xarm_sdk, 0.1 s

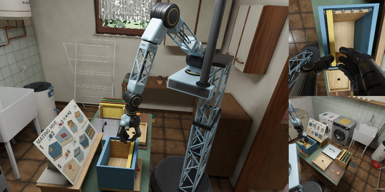R 216 590 273, 2 4 -100, 91 41 3, 12, tips 0 -20 176, 30 15 178, 0 15 178, -30 15 178. Camera -323 1296 1012, 48 -76 -45, -83 -56 6
arm.set_servo_cartesian([215.8, 590.1, 273.3, 178.0, -1.5, 114.1])
arm.set_gripper_position(67)
arm.move_thumb(0.0, -20.2, 176.3)
arm.move_index(30.3, 15.3, 178.1)
arm.move_middle(0.0, 15.1, 178.3)
arm.move_ring(-30.3, 15.2, 178.0)

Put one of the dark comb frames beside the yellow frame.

arm.set_servo_cartesian([262.3, 554.4, 278.6, 174.8, -3.0, 105.9])
arm.set_gripper_position(57)
arm.move_thumb(0.0, -18.0, 175.8)
arm.move_index(30.3, 14.9, 178.1)
arm.move_middle(0.0, 14.7, 178.3)
arm.move_ring(-30.3, 15.4, 177.9)
